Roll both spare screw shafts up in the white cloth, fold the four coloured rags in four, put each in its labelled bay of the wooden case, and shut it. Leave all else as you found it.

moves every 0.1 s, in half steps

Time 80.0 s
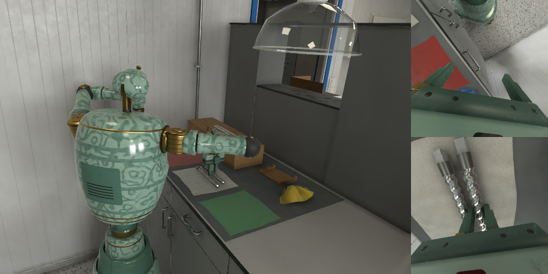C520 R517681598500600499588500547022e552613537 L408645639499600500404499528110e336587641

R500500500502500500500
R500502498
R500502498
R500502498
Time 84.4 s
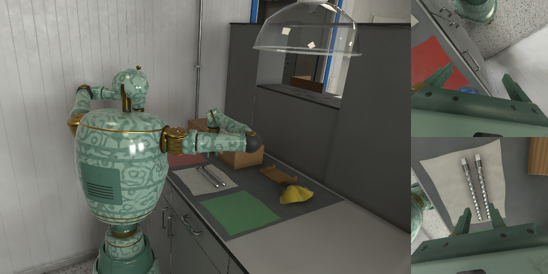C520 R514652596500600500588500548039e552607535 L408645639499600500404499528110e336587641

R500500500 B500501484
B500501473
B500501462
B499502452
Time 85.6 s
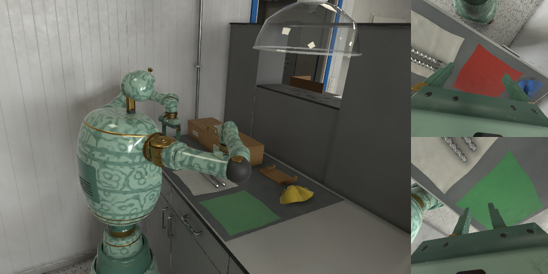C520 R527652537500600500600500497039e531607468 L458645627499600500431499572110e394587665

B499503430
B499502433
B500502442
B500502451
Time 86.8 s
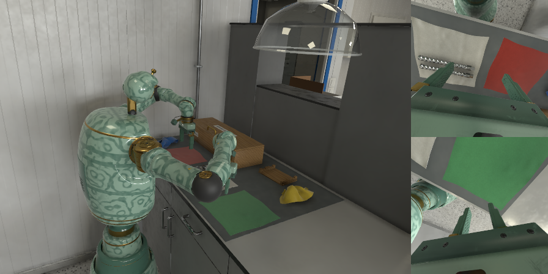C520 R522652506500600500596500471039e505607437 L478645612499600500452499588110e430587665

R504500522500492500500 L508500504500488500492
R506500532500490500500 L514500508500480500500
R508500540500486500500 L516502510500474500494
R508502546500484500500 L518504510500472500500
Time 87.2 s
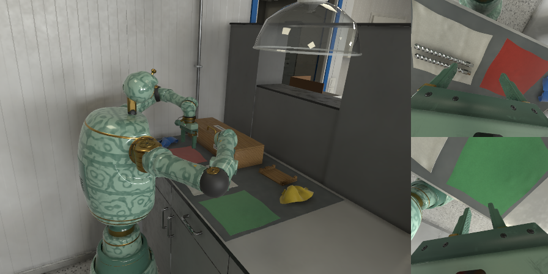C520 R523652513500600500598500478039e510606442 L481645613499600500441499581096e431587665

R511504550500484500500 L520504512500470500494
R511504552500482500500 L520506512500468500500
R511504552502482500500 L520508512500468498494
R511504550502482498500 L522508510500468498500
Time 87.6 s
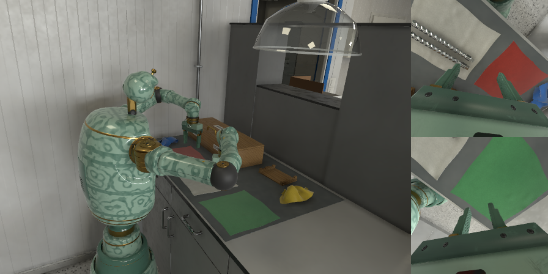C520 R526653525499600500600501493039e518606453 L486647616499600500422499562084e432589664

R511504550500482498500 L522508510500470500494
R513506552500482500500 L524510512500470500500
R513508552502484500497 L524512512500468500494
R513508550502484500500 L522514512500468498500
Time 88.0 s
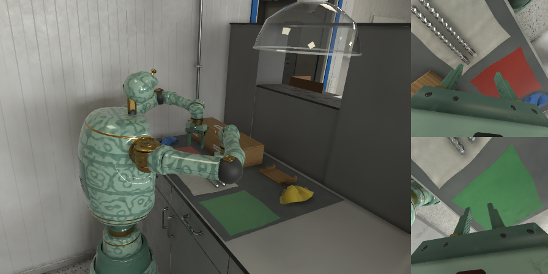C520 R528655535500600500600500504036e523606463 L491649618499600500411499545072e435591663

R513508550500482500500 L522514512500470498493
R511510550500482500500 L524514512500470498500
R511510550502482498500 L524514512500468500495
R513510550502482498500 L524514512500468500500
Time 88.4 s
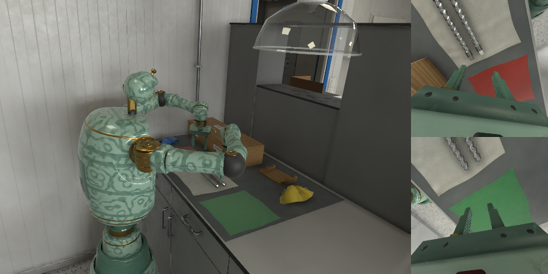C520 R531657546500600500598500518036e527606474 L496653621499600500403499522060e437594662

R513510550500484500500 L524514512500470500494
R513512552500484500500 L526518512500468498500
R513514552502486498500 L526522512500468498495
R515518550502486498500 L526526512500468500500
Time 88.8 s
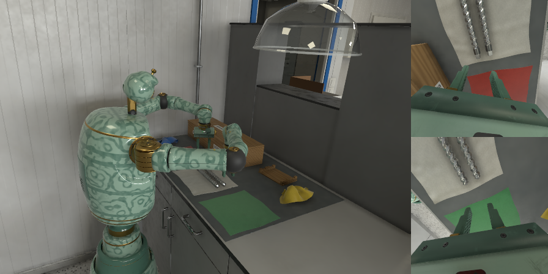C520 R534660558500600500596500529036e529606485 L502657624500600500400500499049e440597661

R515522550500486500500 L526528512500470500495
R513524550500486500500 L526532512502470500500
R513526550502488500500 L526534514500468500495
R513528550502488498500 L528536512500468498500
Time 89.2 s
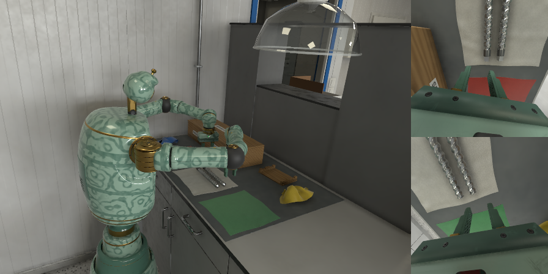C520 R538666570499600500592501540036e529609497 L509665627499600500404499472039e444602659

R513532550502486498497 L528536512500470498497
R512528544502488500500 L524534510500474500500
R510522536500490500500 L520528508500478500500
R506518526500492498500 L516522506502482498500
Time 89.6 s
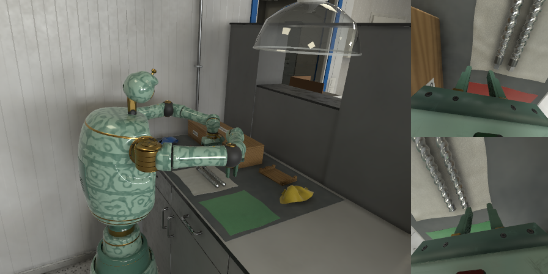C520 R540671578499600500588501547033e528611507 L514671629499600500410499456036e448607656

R504512518 L510514504502488498500
R502504508502498500500 L504506502
L500500500500498500497
L498498498500500500497
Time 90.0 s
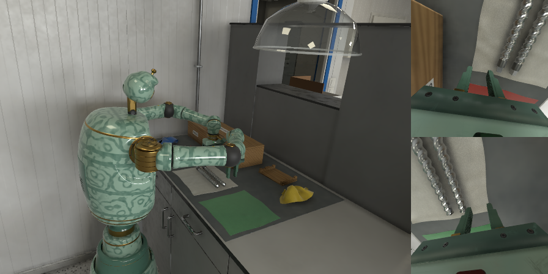C520 R541673580500600500587500549033e528612509 L515673629499600500413499451033e449608655

hold
L500498500
hold
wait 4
L498498498
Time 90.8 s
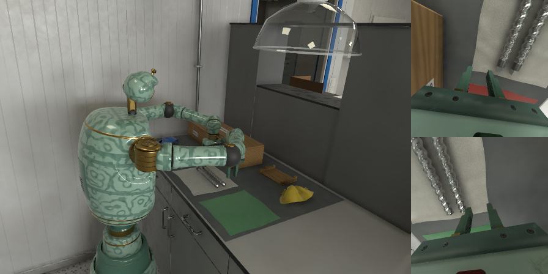C520 R541673580500600500587500549033e528612509 L515673629500600500413500451033e449608655

hold
hold
hold
R500506500 L500506500
R500516500 L498514498
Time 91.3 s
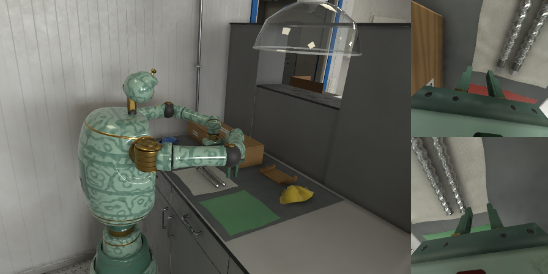C520 R541673580500600500587500549033e528613509 L515673629500600500413500451033e449608655

R500524498 L498524498
R500528498 L498528498500500498500
R500528498 L496530496
R500526498500500498500 L496526496
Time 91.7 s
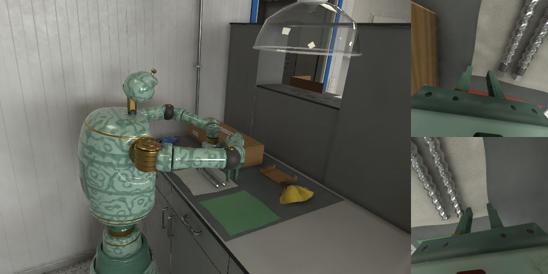C520 R541679580500600500587500549033e527616509 L515679628500600500413500451033e448612656

R500520498 L498520498
R500514500 L500512498
L500506500
R498500500
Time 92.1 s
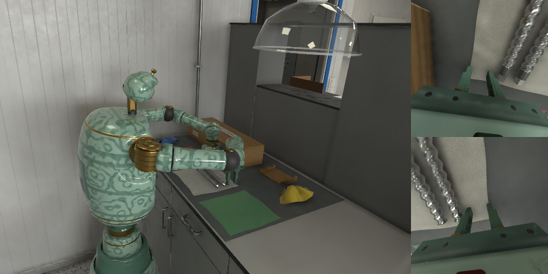C520 R541683580500600500587500549033e527618510 L515682628500600500413500451033e449614655

hold
L498498498
hold
R498502498 L498500500
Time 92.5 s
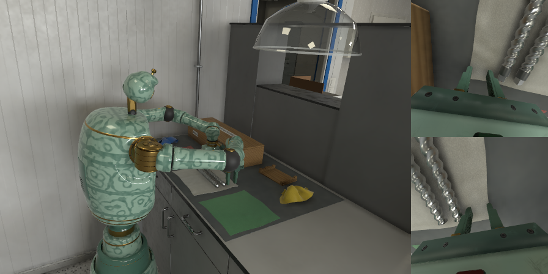C520 R541683580500600500587500549033e527618510 L515683628500600500413500451033e449614655

R498504498 L500504500
R498504500
R498506500 L500504498
L498504500
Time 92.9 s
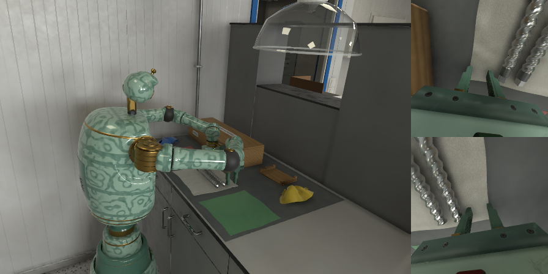C520 R541683580501600500587499549033e527618509 L515684628500600500413500451033e449614655

L498506500
hold
R498504498 L498506500
hold
R498504500498500502494 L498504500500500500494
R496506498
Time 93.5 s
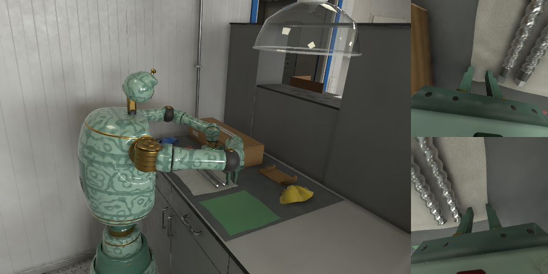C520 R541683580501600500587500549028e527618510 L514684628500600500413500451027e449614655

R494506496500500500492 L496504498500500500494
R492504496 L494504498
R492504494498500502494 L494504498500500500494
R492504494 L492504496
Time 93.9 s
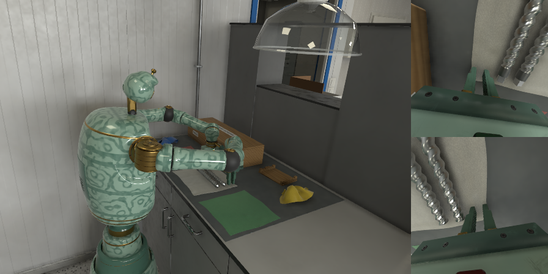C520 R541683580501600500587499549016e527618509 L514684628501600500413501451016e448614656

R492506494498500502494 L492504496500500500495
R492504494 L492504496
R490504494500500502497 L492504496498498500497
R490506494 L490504496
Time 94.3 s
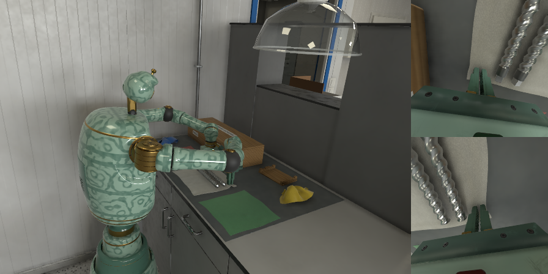C520 R539683579501600501587499549006e528618508 L513684627501600500413501451005e448614656

R492506494498502502495 L492504496500500502495
R490504494 L492504496
R492504494 L492504496
R494506494
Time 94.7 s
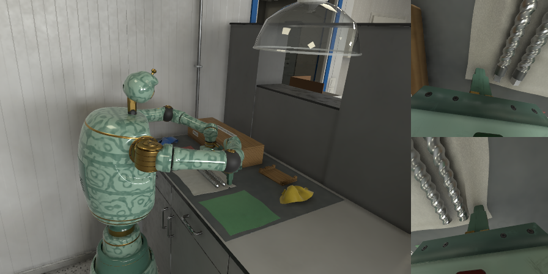C520 R539683579501600500587499548000e528618508 L512684627501600500413501451000e447614657

R494506496
hold
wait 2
R496498496 L496500498
R496494496498498502510 L496494498498500502510
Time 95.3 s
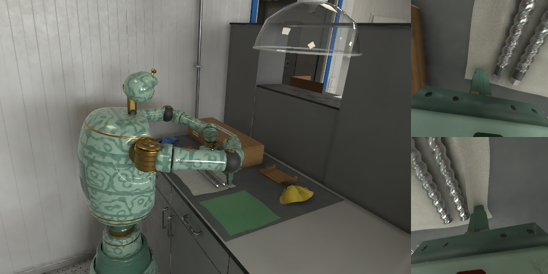C520 R538683578500600500587500549000e528618507 L512683627500600500413500451000e447614657

R498488498500498502508 L498488498498500502508
R500486500500500502518 L500486500498500500525
R504490502500500500500 L504490502500500500500
R508494504500500500520 L508494504500500500520
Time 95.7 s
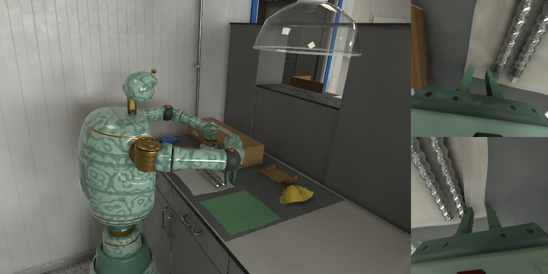C520 R539680579500600500587500549038e528617507 L512681627500600499413499451038e447613657

R508496504 L508496504
R506498504 L506498502
hold
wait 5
R500500498
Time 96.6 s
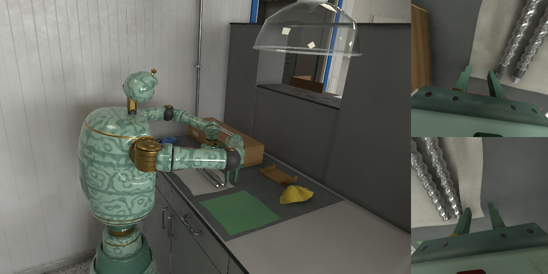C520 R540680579499600500587501549038e528616509 L513681627500600499413499451038e448613656

hold
hold
hold
R504498504
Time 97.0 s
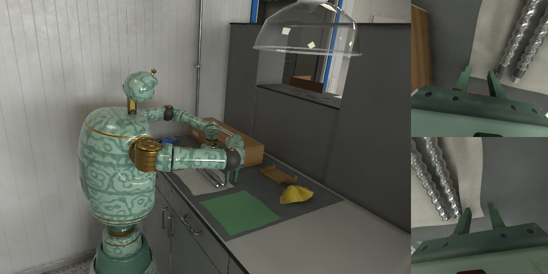C520 R540680579499600500587501549038e528616508 L513681627500600499413499451038e448613656

R512498508
R516498510500500498500
R514500510
R508504508
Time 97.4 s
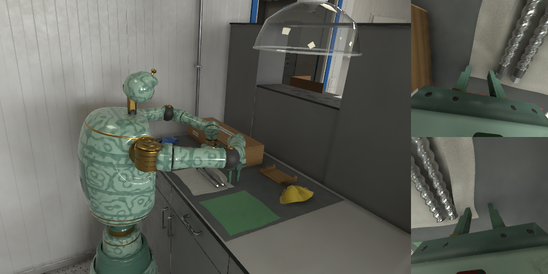C520 R543680581500600500587500549038e527616511 L513681627500600499413499451038e448613656

R504508502
R500510500
R498510500
R498506500
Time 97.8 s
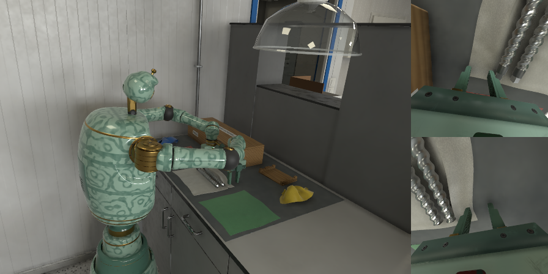C520 R544683582500600500587500549038e527617512 L513681627500600499413499451038e448613656

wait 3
R500500500
hold
R498502500
hold
hold
R500502500
R504500502
